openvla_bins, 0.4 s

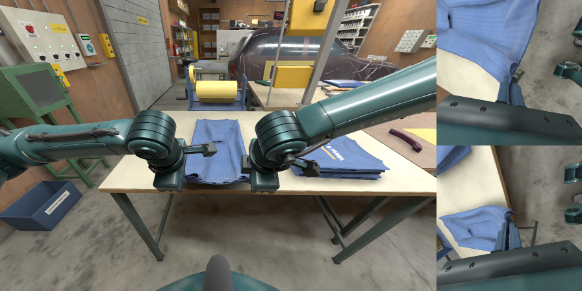R 98 91 401, 3 50 86, -5 86 -50, 4. L -101 91 404, 0 51 86, -2 86 -51, 4. Base. Head 0 36. Camera 1260, 0 -81 -59

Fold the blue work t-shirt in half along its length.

128 111 98 95 123 126 0 127 112 98 96 129 129 0 128 128 128 128 128
